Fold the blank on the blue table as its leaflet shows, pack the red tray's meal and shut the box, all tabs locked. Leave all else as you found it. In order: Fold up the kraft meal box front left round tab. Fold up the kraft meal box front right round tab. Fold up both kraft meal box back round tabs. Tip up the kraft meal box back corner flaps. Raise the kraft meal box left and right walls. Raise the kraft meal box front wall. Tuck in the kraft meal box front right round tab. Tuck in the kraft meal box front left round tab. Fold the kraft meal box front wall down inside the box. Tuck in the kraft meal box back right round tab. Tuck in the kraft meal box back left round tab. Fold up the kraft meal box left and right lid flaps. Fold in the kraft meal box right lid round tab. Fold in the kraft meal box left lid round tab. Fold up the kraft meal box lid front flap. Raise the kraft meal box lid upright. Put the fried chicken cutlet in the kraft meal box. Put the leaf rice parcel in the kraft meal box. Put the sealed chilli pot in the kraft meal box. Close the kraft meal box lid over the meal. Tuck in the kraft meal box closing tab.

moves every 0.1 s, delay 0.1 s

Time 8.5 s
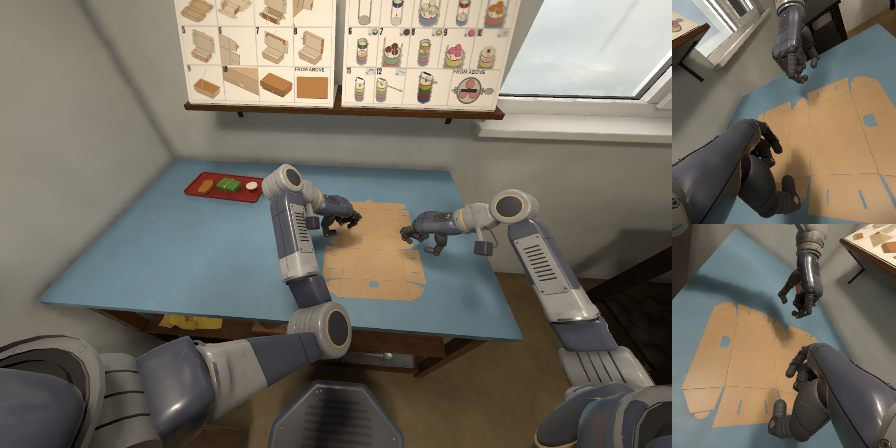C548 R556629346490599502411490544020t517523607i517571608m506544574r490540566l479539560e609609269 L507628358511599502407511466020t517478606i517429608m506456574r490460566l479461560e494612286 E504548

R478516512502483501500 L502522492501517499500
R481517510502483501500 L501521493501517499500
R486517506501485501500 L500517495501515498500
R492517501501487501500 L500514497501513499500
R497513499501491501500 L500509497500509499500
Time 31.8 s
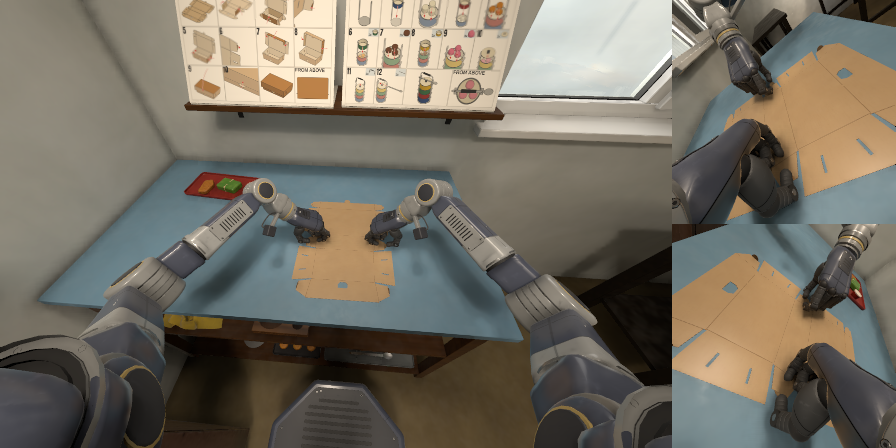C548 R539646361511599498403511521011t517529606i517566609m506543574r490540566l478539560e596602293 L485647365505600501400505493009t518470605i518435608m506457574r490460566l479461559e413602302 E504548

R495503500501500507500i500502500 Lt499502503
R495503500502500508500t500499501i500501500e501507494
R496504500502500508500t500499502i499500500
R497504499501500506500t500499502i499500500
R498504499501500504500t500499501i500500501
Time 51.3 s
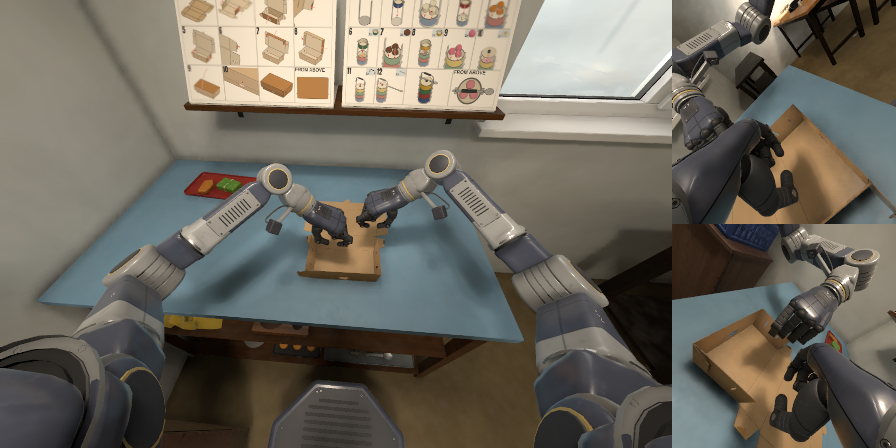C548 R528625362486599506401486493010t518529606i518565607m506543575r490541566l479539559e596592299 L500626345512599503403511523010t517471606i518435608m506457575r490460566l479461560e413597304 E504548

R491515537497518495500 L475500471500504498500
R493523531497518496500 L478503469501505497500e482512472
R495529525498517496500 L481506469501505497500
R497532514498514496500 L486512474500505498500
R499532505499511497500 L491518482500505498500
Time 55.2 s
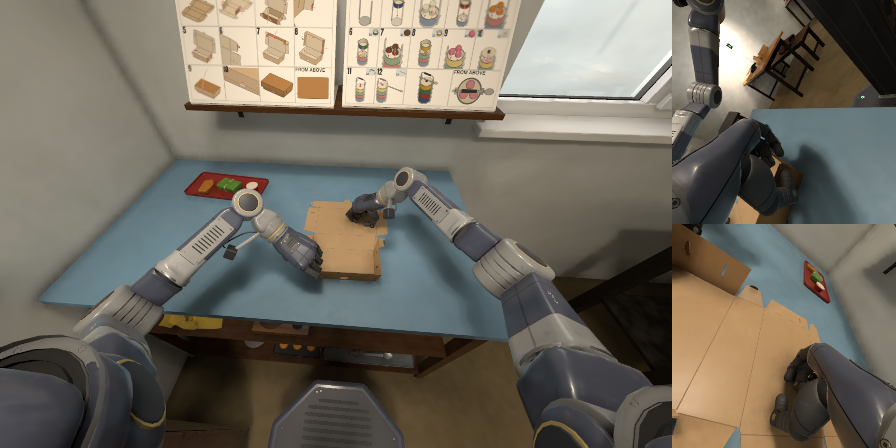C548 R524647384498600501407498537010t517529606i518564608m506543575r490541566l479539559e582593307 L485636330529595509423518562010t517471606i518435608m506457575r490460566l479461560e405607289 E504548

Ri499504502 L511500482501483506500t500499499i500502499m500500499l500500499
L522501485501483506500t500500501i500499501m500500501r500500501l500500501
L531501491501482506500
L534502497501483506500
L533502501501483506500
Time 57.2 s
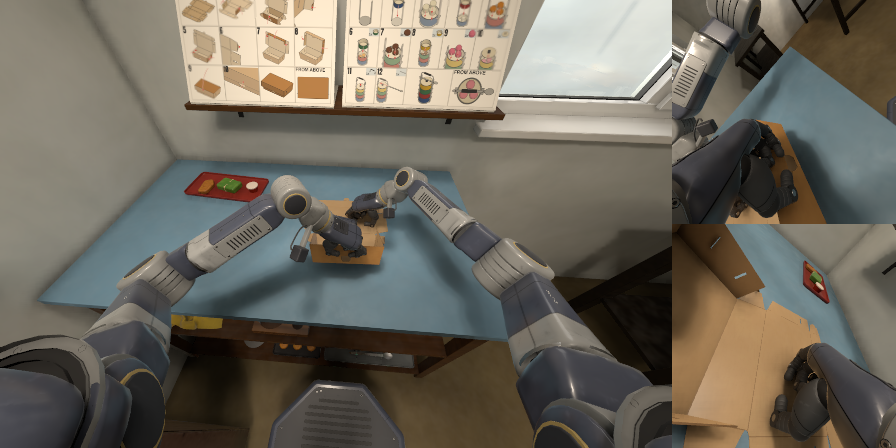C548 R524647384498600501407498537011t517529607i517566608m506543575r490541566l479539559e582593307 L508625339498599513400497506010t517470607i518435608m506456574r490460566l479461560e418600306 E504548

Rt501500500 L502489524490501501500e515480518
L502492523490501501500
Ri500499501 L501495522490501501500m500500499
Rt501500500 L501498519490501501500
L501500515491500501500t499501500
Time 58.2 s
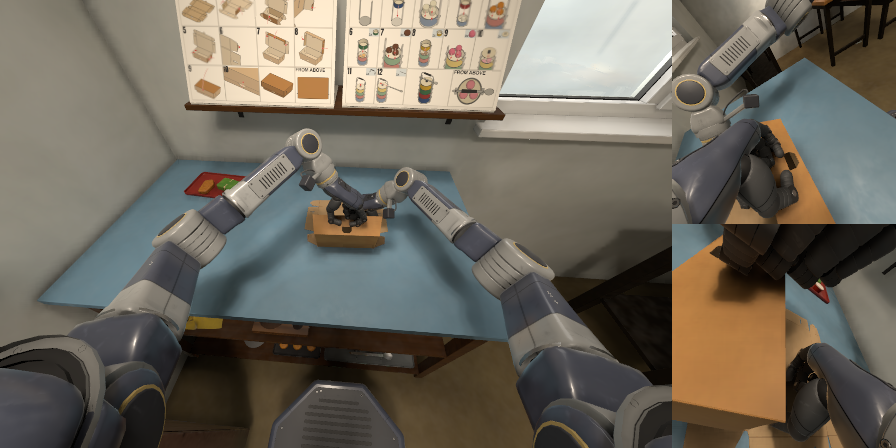C548 R524647384498600501407498537011t518529606i517565608m506543575r490541566l479539559e582593306 L509619357495598482401496510010t518471606i518436607m506456574r490460566l479461560e434587319 E504548

R502502499499504501500 L500503501i499498501
R503498502498509503500 L500503504
R504491506498514504500t500500501 L500503505
R507484508498517505500 L500503504
R518482506498518506500t499500500i500500499 L500502503500500500500t500500501i499498502
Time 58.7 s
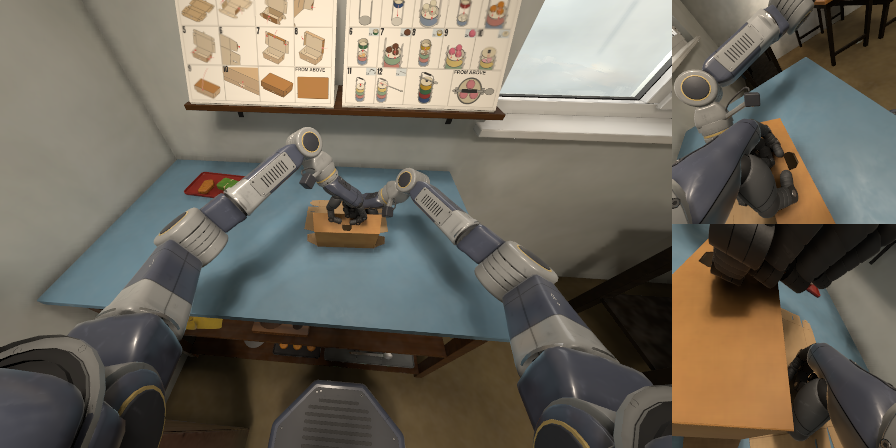C548 R524646385494600499413495549009t518530607i518564608m506543575r490541566l479539559e584594305 L509619359495598482401496510010t517471606i518436607m506456574r490460566l479461560e435586319 E504548

R529485502497518506500 L500502503
R536490496497518506500e527503482
R538495490497518506500
R533502480497518505500
R523508471497518505500
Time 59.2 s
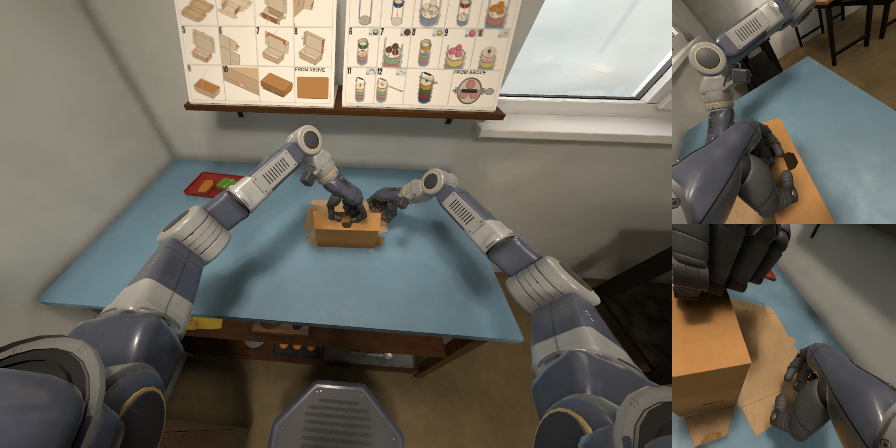C548 R540639385482598498436490576009t518530607i518564607m506543575r490541566l479539559e597596296 L509619360495598482401497510010t517471607i517435608m506456574r490460566l479461560e436585319 E504548

R511511468497518506500
R502512470497518506500e513518468
R496511477497517505500 L499502499
R494509484497517505500
R495506491497518506500
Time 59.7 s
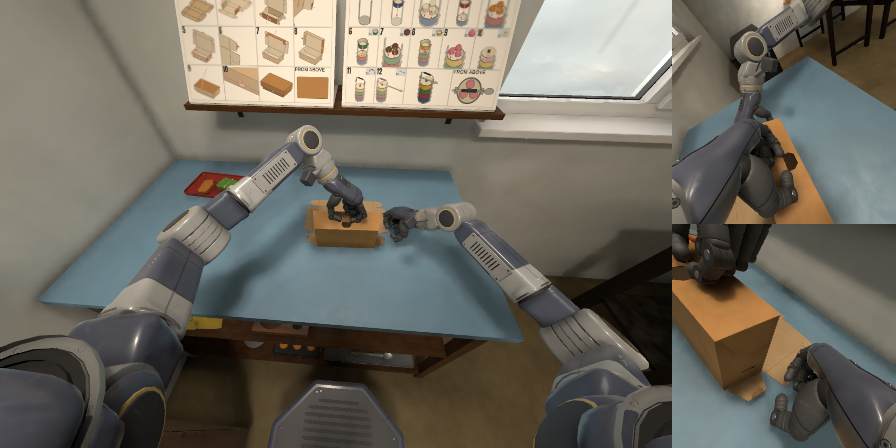C548 R545644370472596501467489594009t518530607i518564607m506543575r490541566l479539559e606606277 L509619361495598482401497510010t517471607i517435608m506456574r490460566l479461560e436585320 E504548

R496504496497517506500
R497502498498510503500 Lt500500499
R499500499
R500500499500501500500
hold
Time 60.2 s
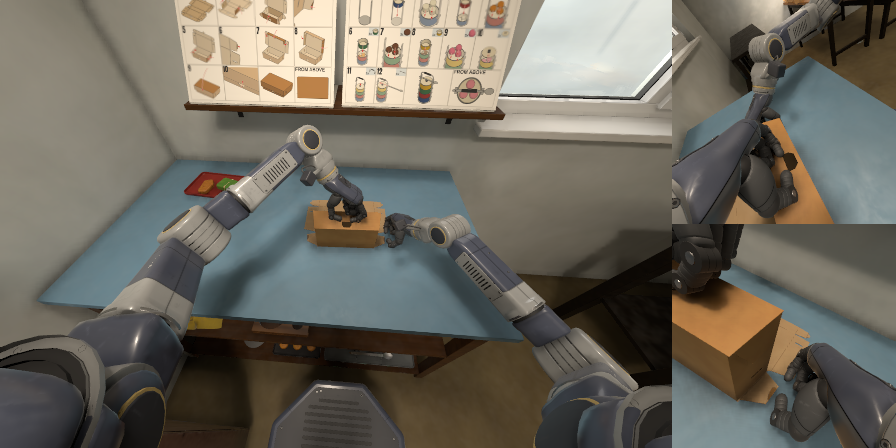C548 R543646368465594505490491599009t518530607i518564607m506543575r490541566l479539559e604612272 L509619361495598482401497510010t517471606i517435608m506456574r490460566l479461560e437585320 E504548

hold
R495500499 L499503497i499499500
R491500499 L499503496
R490500499 L498503496
R491499500t500499500
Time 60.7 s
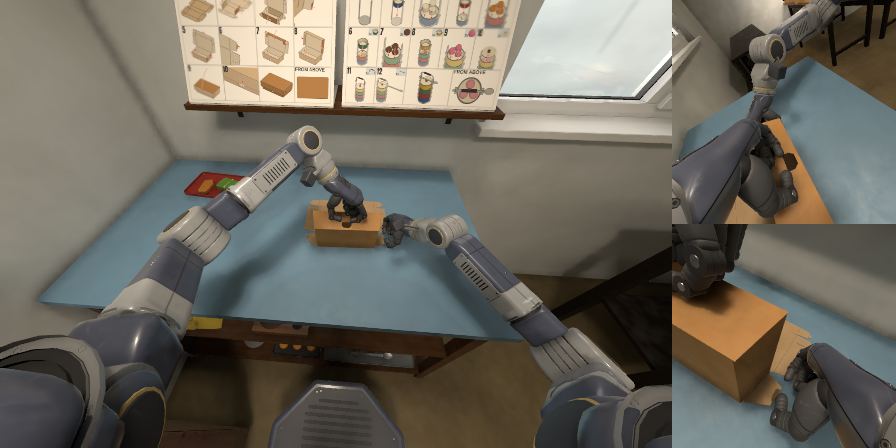C548 R541647368465594505491491599009t518530606i518564607m506543575r490541566l479539559e603612273 L509619360495598482401497510010t517471606i518436607m506456574r490460566l479461560e436586320 E504548

R492498501
R492497501 Li499499501
R493496501
R495495500 Li499499502
R496496500
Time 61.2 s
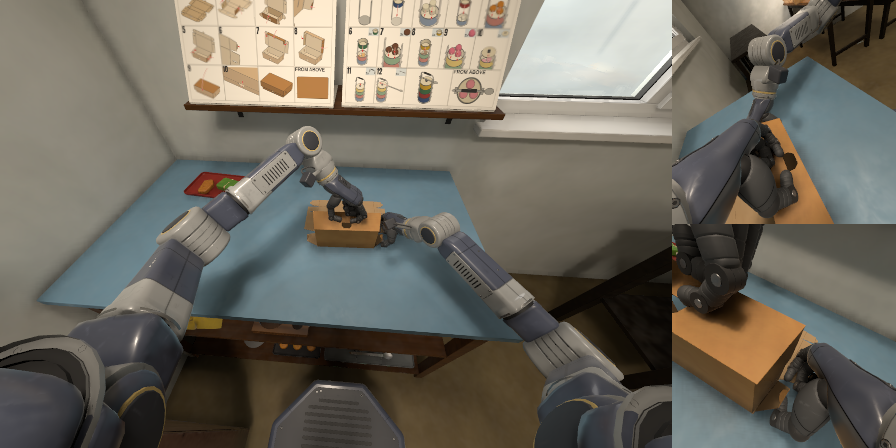C548 R537646369465594505491491599010t517529606i518564607m506543575r490541566l479539559e602612275 L509619360495598482401497510010t517471606i518435607m506456574r490460566l479461560e436586319 E504548

R496497500
R497498500t500501500
R498499500
R498499500
R497499499
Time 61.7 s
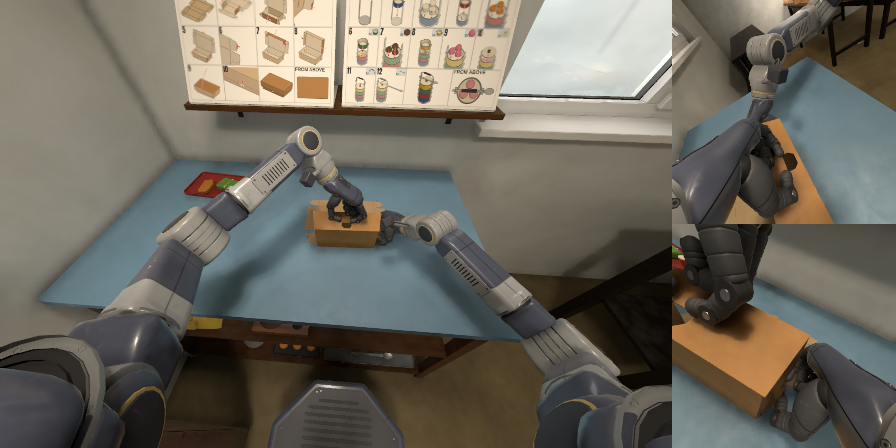C548 R536645369465594505491491599010t517529607i518564607m506543575r490541566l479539559e601612277 L509619360495598482401497510010t517471606i518435608m506456574r490460566l479461560e436586320 E504548

R497500499
R497500500
Rt501500500
hold
hold
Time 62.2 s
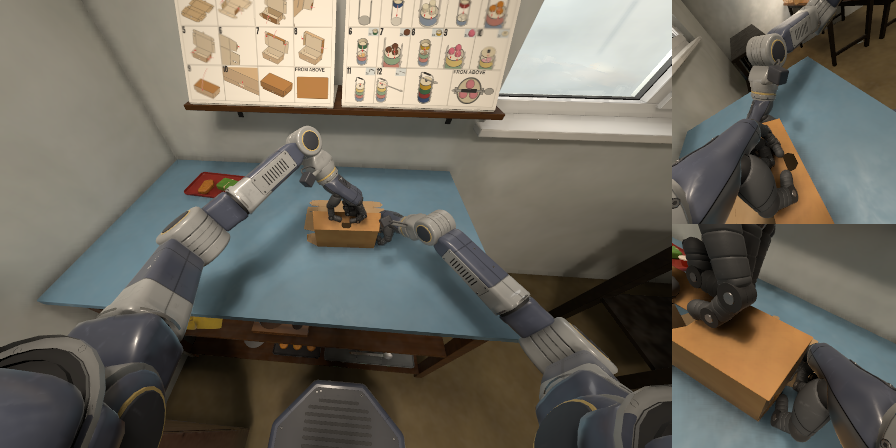C548 R535645369465594505491491599010t516529606i518564607m506543575r490541566l479539559e601612277 L509619360495598482401497510010t517471606i518436608m506456574r490460566l479461560e436586320 E504548

Rt502500500 L499500499
L498497499500498500500
L495492500500491499500
L491488502499485498500i500500499e482500495
Rt499500500 L482489503499482498500i500501499
L474492504499482498500
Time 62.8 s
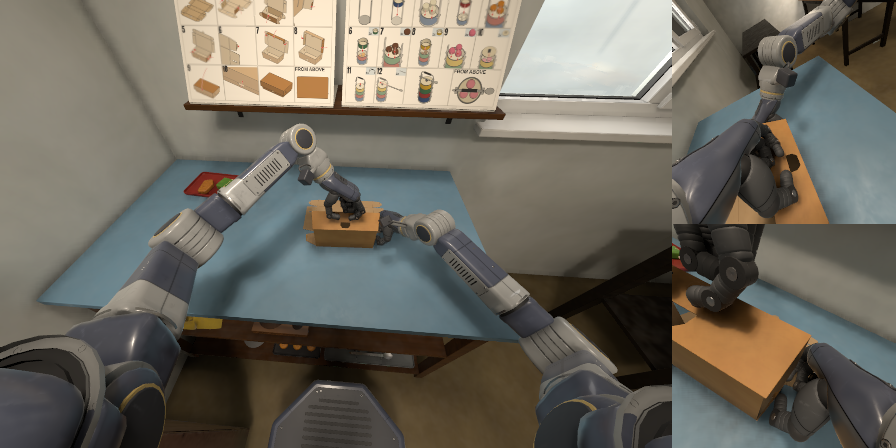C548 R534645369465594505490491599010t518529606i518564607m506543575r490541566l479539559e601612277 L507616361499598481400498497011t517471606i517434609m506456574r490460566l479461560e431586318 E504548

L470496506499482497500
L468498506500482497500
L467500506500482497500
L468502506499482497500e476510481
L469507506499482498500e478510481
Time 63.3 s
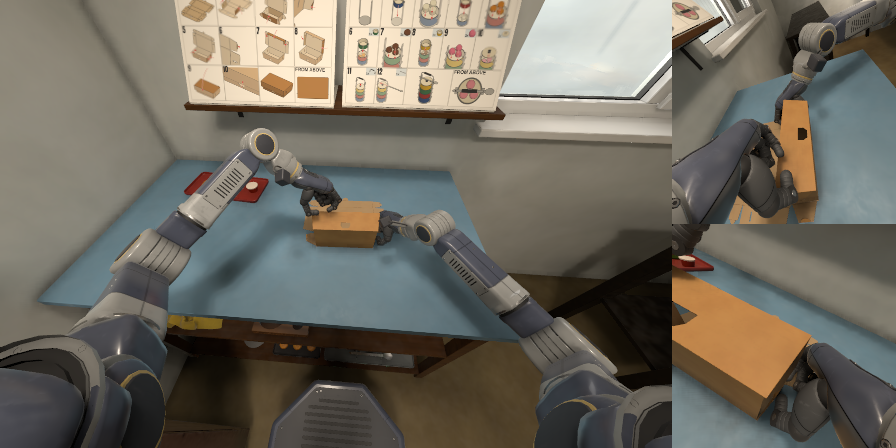C548 R535645369465594505491491599010t517529606i518564607m506543575r490541566l479539559e601612277 L492614364511598482407503463010t517471606i517435608m506456574r490460566l479461560e416592309 E504548

Re502497502 L471513506499482498500e482514479
L475518506499482497500
L481523505499482498500
Ri500500501 L487532504499482499500
L493532504500482497500
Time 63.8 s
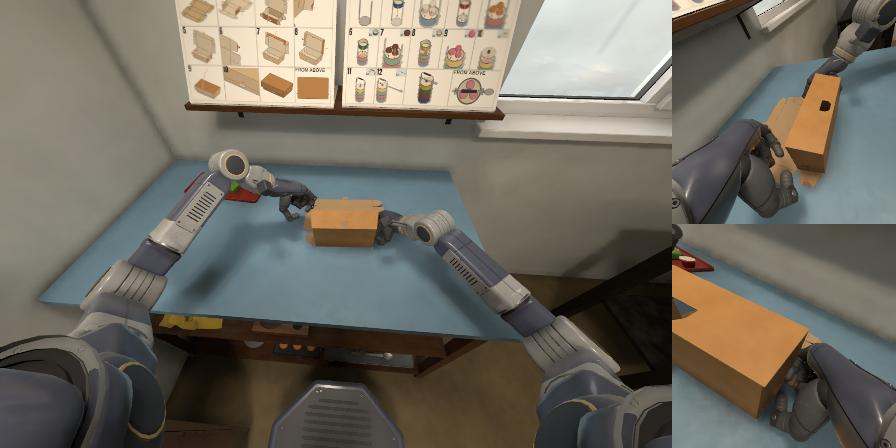C548 R535645369465594505491491599010t517529606i518564607m506543575r490541566l479539559e601611278 L477622368522597485426506433010t517471606i517435608m506456574r490460566l479461560e407600298 E504548

L496531503499482498500
L498529502499482498500e503518482
L500527501500482498500e504518483
L501524501500482498500e507519483
L503519500500482497500e510518485
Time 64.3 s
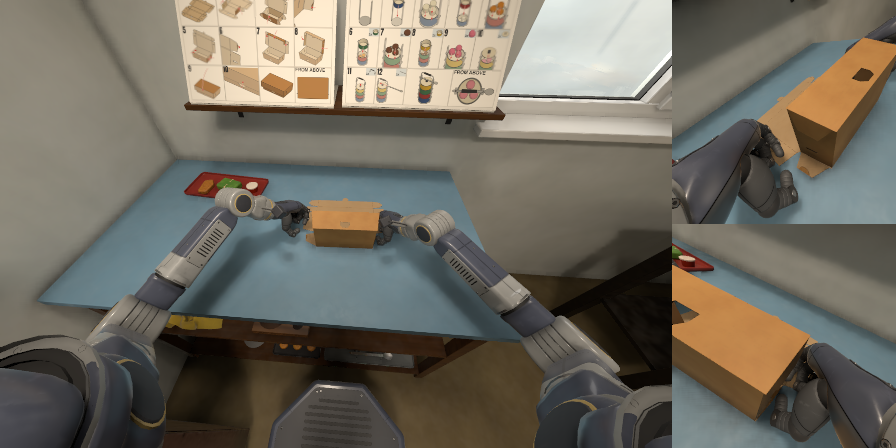C548 R535645369465594505491491599010t517529606i518565608m506543575r490541566l479539559e601611277 L476639371530595493454508411010t517471606i517435608m506456574r490460566l479461560e409612286 E504548

R500499499 L505514498499482497500e511515487
L504508498500486498500
L503504498500491499500
hold
hold
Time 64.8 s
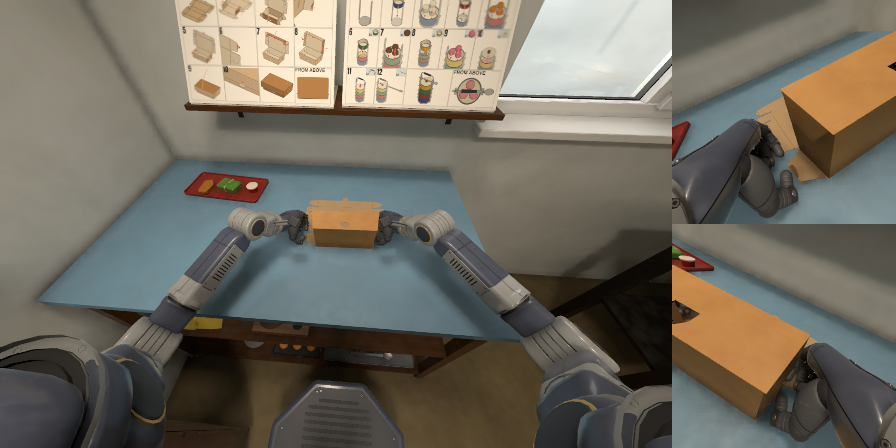C548 R535645369465594505491491599010t517529606i518565608m506543575r490541566l479539559e601612277 L478647371535593502481509402010t517471606i517435608m506456574r490460566l479461560e413620280 E504548

hold
R499499498 L502500499
R497499498 L504501499
L506500499
L508499499
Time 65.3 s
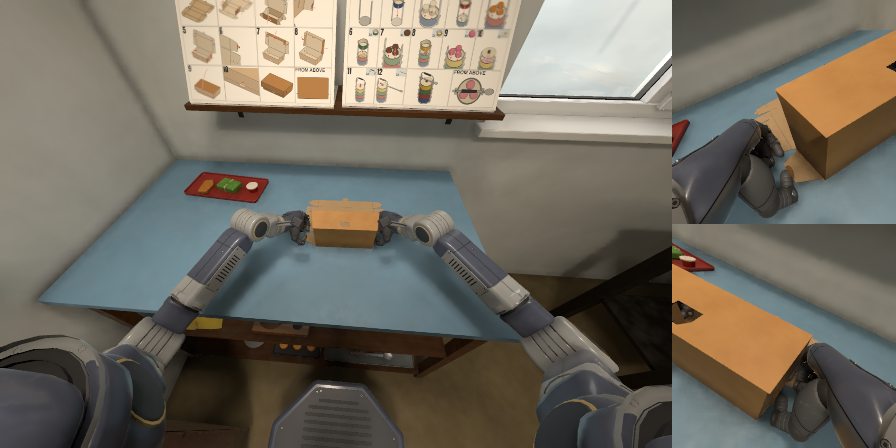C548 R534645369465594505491491599010t517529606i518565608m506543575r490541566l479539559e601612277 L479647371535594502482509402010t517471606i517435608m506456574r490460566l479461560e414621280 E504548

L508498499t500500501
L508496500
L506495500
L504496500
L503497499
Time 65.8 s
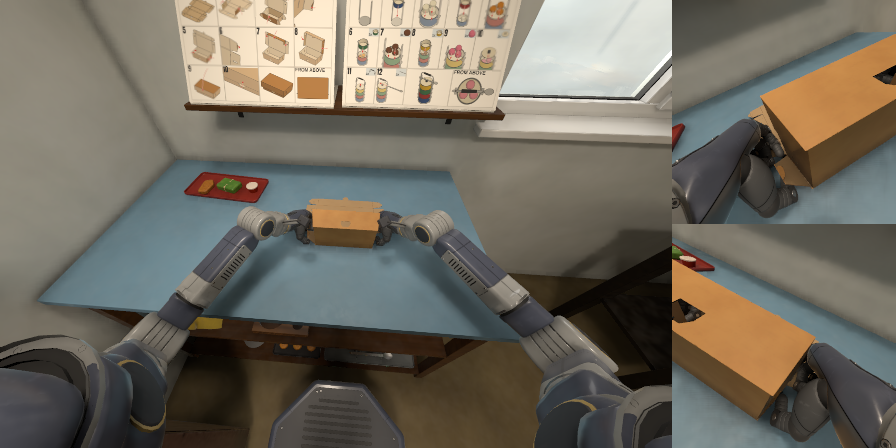C548 R534645369465594505491491599010t517529606i518565608m506543575r490541566l479539559e601612277 L483646371535594501482508402010t517471607i517435608m506456574r490460566l479461560e415620282 E504548

L503497499
L504498499
Rt501500500 L503499499
L502499499t501500499
L502499499
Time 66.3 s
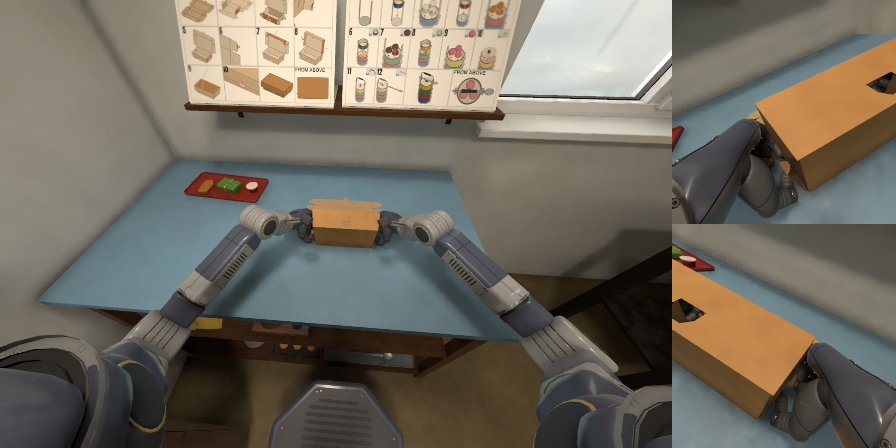C548 R534645369465594505491491599010t517529606i518565608m506543575r490541566l479539559e601612277 L484645371535594502482509402010t517471607i517435608m506456574r490460566l479461560e416620283 E504548

L502499500
Lt501499500
L501500499
hold
hold
hold
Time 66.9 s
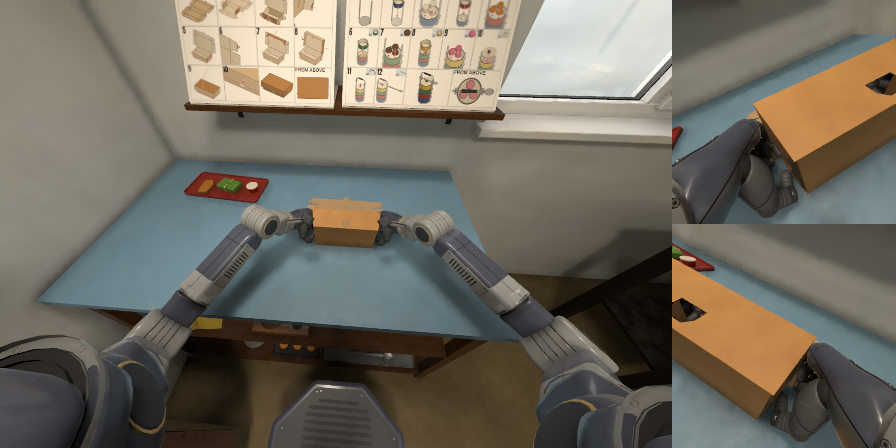C548 R534645369465594505491491599010t517529606i518565608m506543575r490541566l479539559e601612277 L485645371535594502482508402010t517471606i517435608m506456574r490460566l479461560e416620284 E504548

R499500493498502500500 L501499494498501501500i500501499
R499500487496504499500 L500500488496501501500
R498500481494504499500t502500500 L499500481494499501500t502499501
R497501476491504500500 L498501476492497502500e496500497
R497501471489504500500 L498501471489497502500
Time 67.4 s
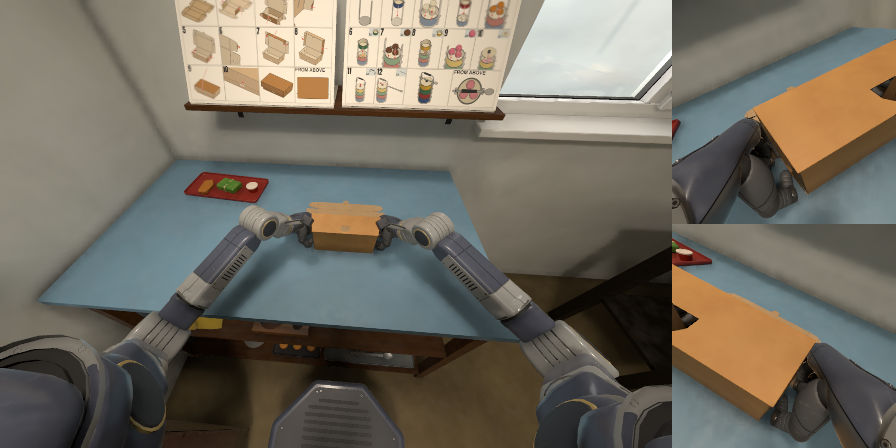C548 R534645363466594500495499600010t517530606i518565608m506543575r490541566l479539559e601613276 L484645365534594495482501402010t517471606i518436607m506456574r490460566l479461560e416620282 E504548

R497501467488504500500e503500497 L497501467488497502500
R497502465487502499500t502499501 L498501465487498502500
R497502465487501499500 L498501465488499502500
R496501469491500500500t502499501 L498500469492500502500t502500499
R497500473496500500500 L498500473495500501500
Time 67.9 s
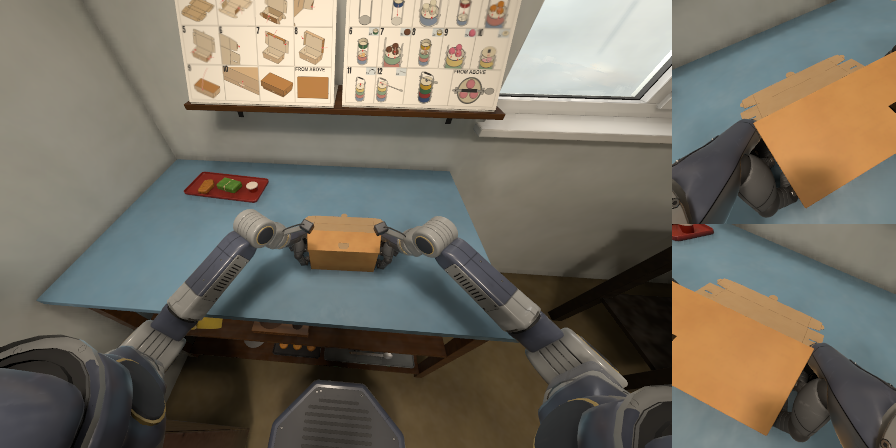C548 R532645345466592481500520598010t517529606i518565608m506543575r490541566l479539559e602613273 L483646347531592477486480403010t517471607i518436607m506456574r490460566l479461560e414621279 E504548

R498500479498500500500 L499500479
R498500485t502495502i499504500 L499500485t502504499i499495500
R500499492t502492501i499506499e503498497 L498499493t502507501i499493500
R502499497t501492501 L498499498t502508501i499492500
R505498500t501494500 L495498501t502506500i500496500e495496502
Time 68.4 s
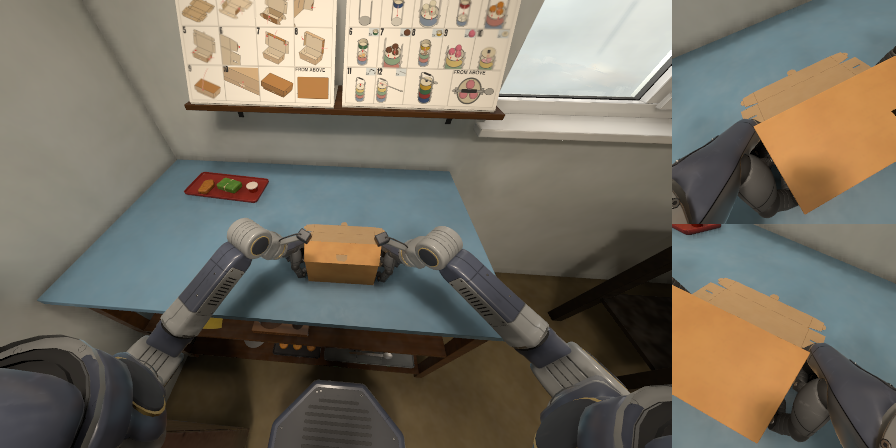C548 R532645337465591479500522597018t518524608i517569608m506543575r490541566l479539559e603616268 L482645340531592474486478404017t518476607i517431607m506456574r490460566l479461560e415624273 E504548

R508497500500498499500t499499499i500501500 L492496502501502500500t500502499i500500501
R510495501503492499500t498502499 L491495503503508500500t498498499i500501500
R510493502505486499500 L491494505505514500500
R510493504506483499500 L491493507506517500500
R510495507506483500500 L492494508506517500500
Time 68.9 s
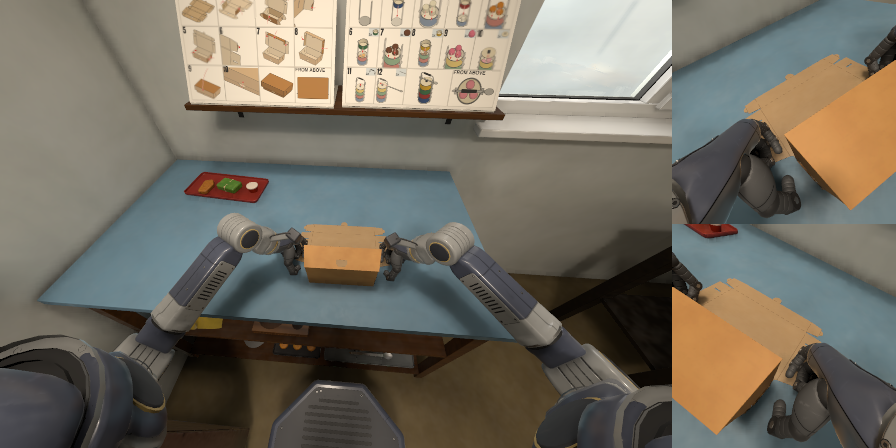C548 R537643338470593479485518597020t517522607i517571607m506543575r490541566l479539559e606613267 L477643342527593475472482406020t517477606i517429607m506456574r490460566l479461560e411622273 E504548

R509496508506483500500t500501500 L493495510506517500500
R508496509506483499500 L493497511506517500500
R507497510506483499500 L494497511506517500500
R506498511506483499500 L495498512506517500500
R504499511506483499500e503490511 L497499512506517500500e495489514
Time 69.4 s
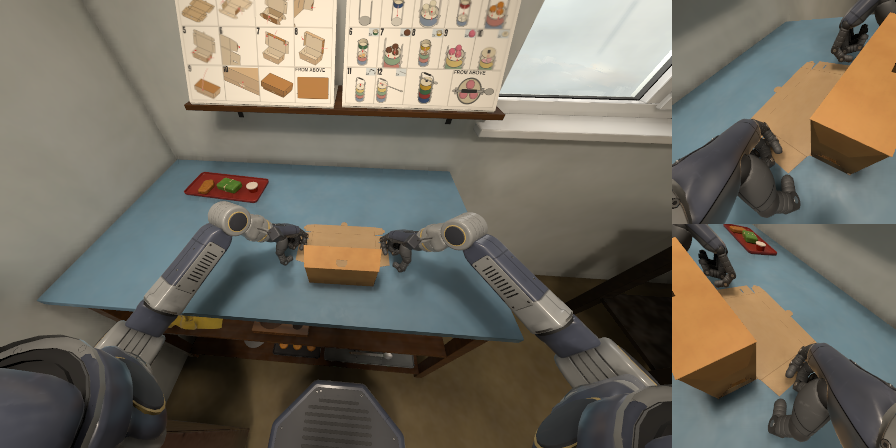C548 R541642343478596481454508589019t517523607i517571607m506543575r490541566l479539559e609609268 L473641348518596478442492419019t517477606i517429607m506456574r490460566l479461560e407617277 E504548

R503499512506483499500 L499499512506517499500
R502500513506483499500 L500499512506517500500
R500500513506483500500 L501500513506517500500
R498501512506483500500 L503501512506517500500
R497501512506483499500 L505501512506517500500
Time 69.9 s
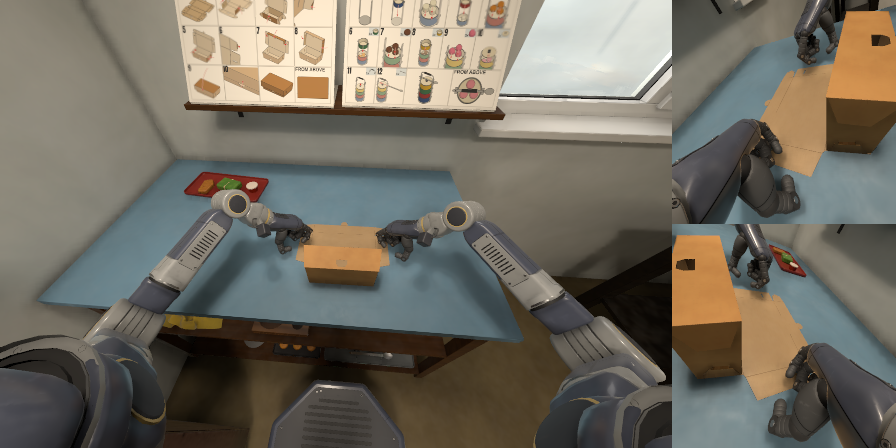C548 R543641351485598485428499569019t517523607i517571607m506543575r490541566l479539559e609605275 L473641356512598483419500442019t517477606i517429607m506456574r490460566l479461560e407611285 E504548

R496502512506483499500 L506502511506517500500
R495502511506483499500 L507503510506516500500
R496503509506483499500 L506503509506517500500
R497504507506483499500 L505503507506517499500
R497505503506483499500e493496511 L503505503506517499500e506493511
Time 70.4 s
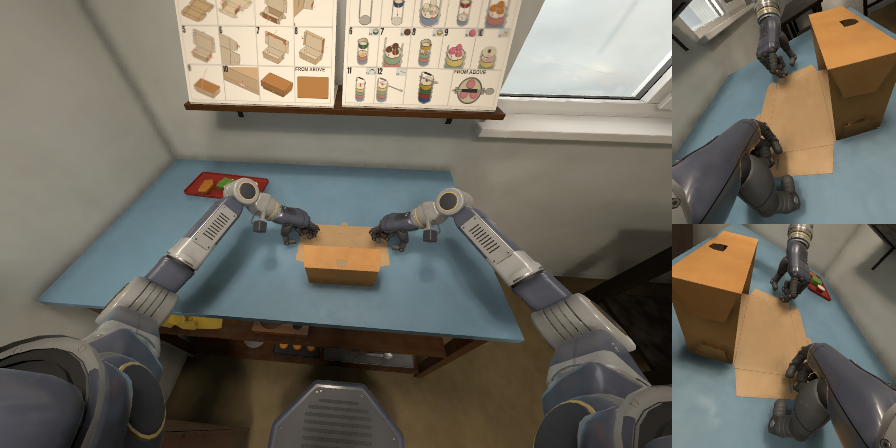C548 R541643358491599492409495541019t517523607i517571607m506543575r490541566l479539559e604602284 L476643362508599491404505472019t517477606i517429607m506456574r490460566l479461560e411607294 E504548

R498505499506483499500e495496508 L501506499506517500500
R499504497506483499500e496498506 L500504497506517500500
R499502496506484500500e496498506 L500502496506515500500
R500501497504491500500 L500500497504509500500
R500500498501497500500
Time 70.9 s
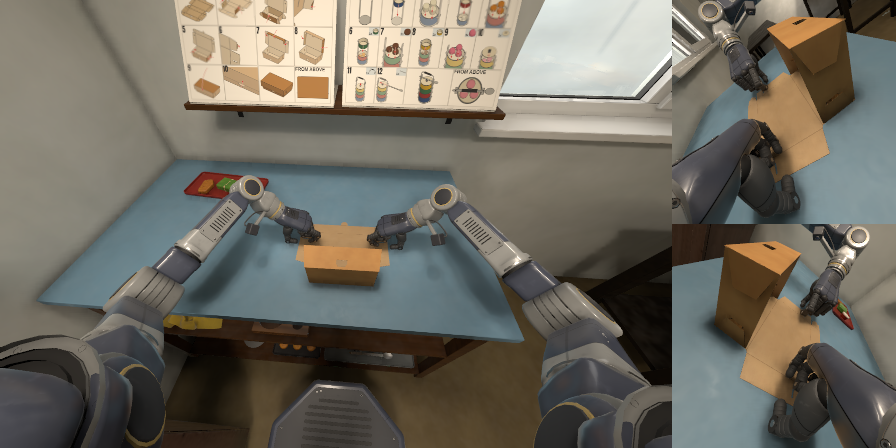C548 R540646358493600501401493511019t517523607i517571607m506543575r490541566l479539559e602601288 L477646362507600500400507502019t517477606i517429607m506456574r490460566l479461560e413605298 E504548

hold
hold
R499503499 L500504497
R498507498 L501507496
R496505498 L502505497
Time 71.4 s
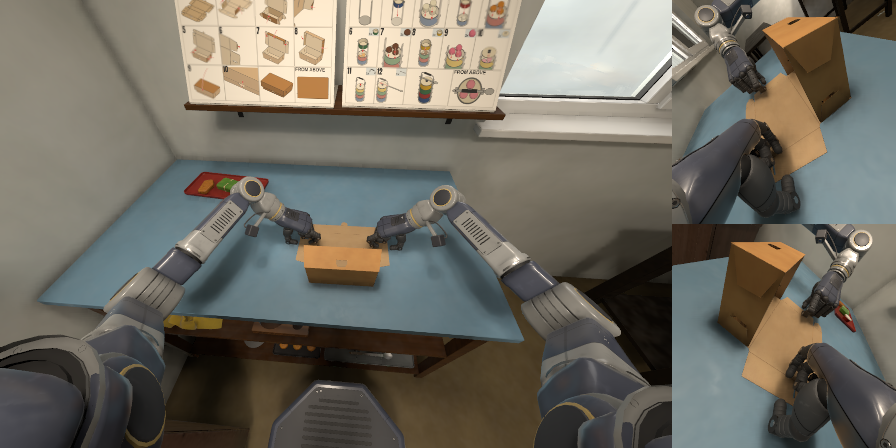C548 R540647357493600501401493510019t517523606i517571607m506543575r490541566l479539559e601601288 L477647362507600500400507503019t517477606i517429607m506456574r490460566l479461560e413605298 E504548

R495503498 L504502498t500500501
R494503499 L505502498t501499501
R495502499 L505502499
R496499499 L504499499t501499501
R497496499 L503496498
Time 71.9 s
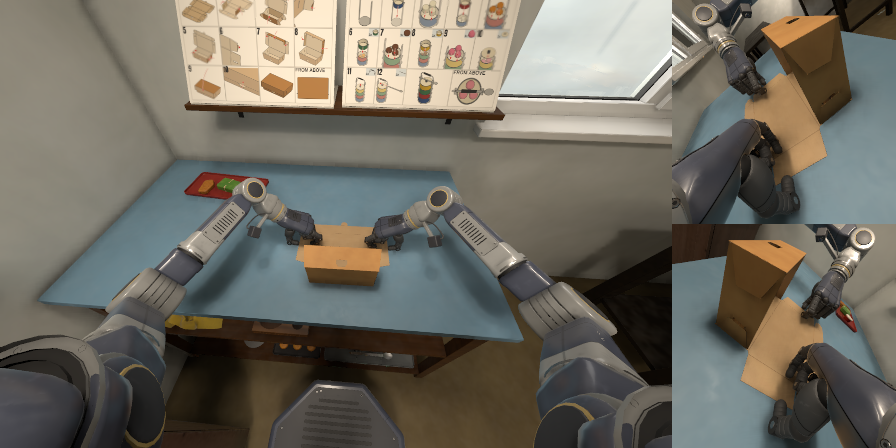C548 R538647358493600501401493510020t516522606i517571607m506543575r490541566l479539559e601602289 L478647362507600500400507503020t517478606i517429607m506456574r490460566l479461560e414606299 E504548

R497494499t501502500 L503493498
R496491498 L503491498
R495489498 L505490498t500497499
R493489499t500504498 L507489498t500496498
R491489499500500501500t500505498 L509489498500500499500
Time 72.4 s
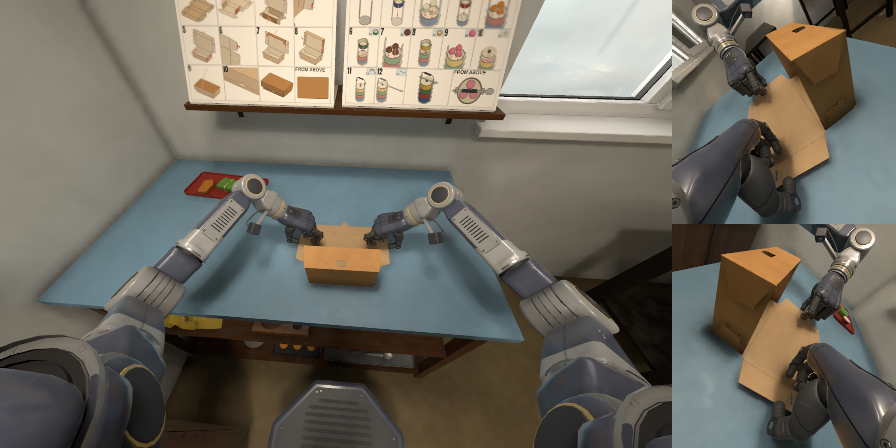C548 R537643358493600501401493510022t517521608i517571607m506543575r490541566l479539559e601601289 L479643361507600500400507503022t517479608i517429607m506456574r490460566l479461560e414605299 E504548

R488490499500500502500 L512490498499500498500t500495498
R485492499500499504500t500506498 L515492498499501497500t500495499
R483495500500499505500 L517495498500501495500t500495499
R483500500500500506500 L517500498500500494500
R485503500501500506500e495505500 L514503498499500494500
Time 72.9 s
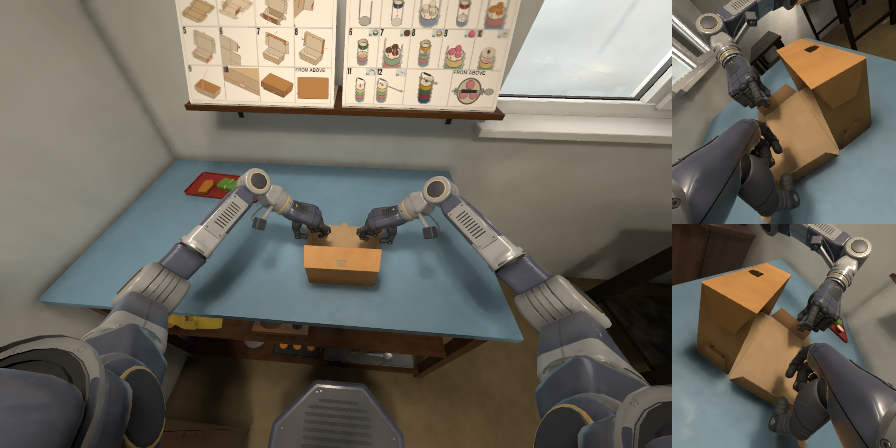C548 R530638358487599501401487510016t517527604i517571607m506543575r490541566l479539559e599600292 L486638361513599500401513503016t517474604i517429607m506456574r490460566l479461560e415604301 E504548

R498502499500500502500t500499501 L502502499500500498500t499501502
R511499498500500498500t500497501 L489500500500499502500t500503503
R515499498500500497500t500497501 L485500499500500503500t500503501e492495500
R514503498500500497500t500497501 L487502499500500502500
R511504498 L489503500500500501500t500502500
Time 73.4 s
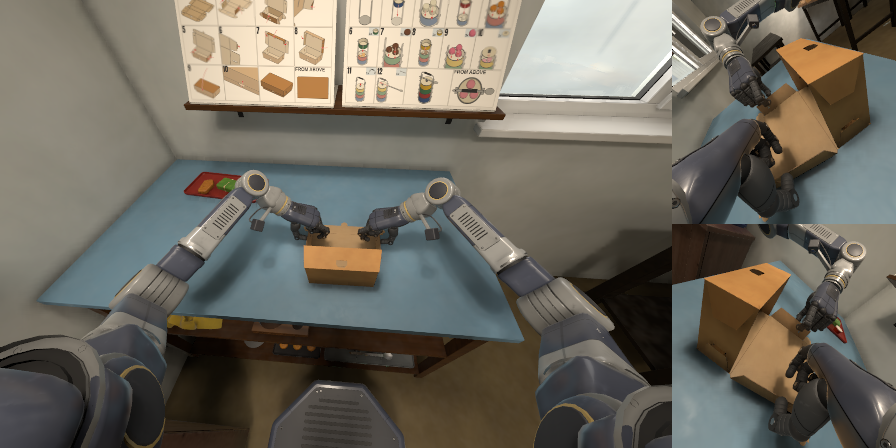C548 R532639358487599501401487510017t517525605i517571607m506543575r490541566l479539559e600600290 L484639361513599500401513503018t517475606i517429607m506456574r490460566l479461560e415605300 E504548

R509502498t500499501 L491502500
R507494498 L493495500
R505487500 L495487500
R503489505 L497489505500499501500
R502495512500501499500 L499495512
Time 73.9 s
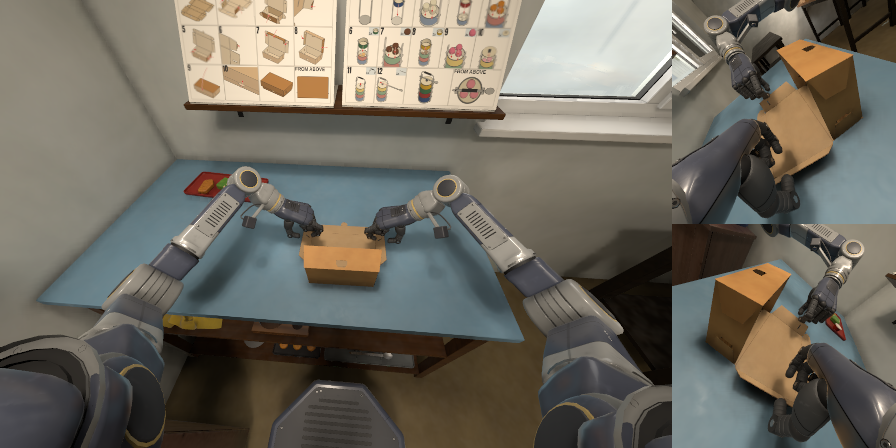C548 R537637358488599501401488510019t517524606i517571607m506543575r490541566l479539559e602600289 L480637362512599500401512503019t517476606i517429607m506456574r490460566l479461560e413604299 E504548

R503498521 L500498522500499501500
R505500528500501498500e486484522 L500499528500499502500
R506503532500501498500e482482524 L499503532
R505507531500501499500e478486523 L499508531501499501500
R503514518500501499500 L499514519501499501500
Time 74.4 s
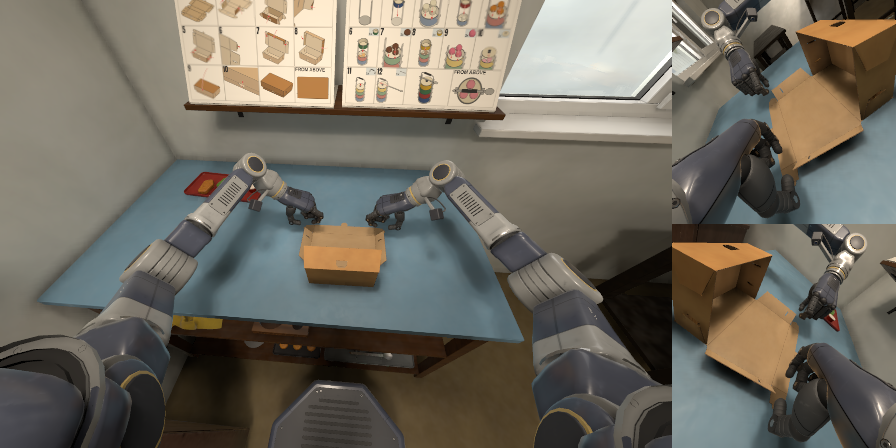C548 R539637372490600501401490512019t517524606i517571607m506543575r490541566l479539559e596593298 L479637376510600499400510501019t517476606i517429607m506456574r490460566l479461560e419597308 E504548

R501519505500501498500 L499518505501499502500
R501516499501501498500 L500515498501499502500
R500509497501501499500 L500509498
R500503498 L500504498
hold
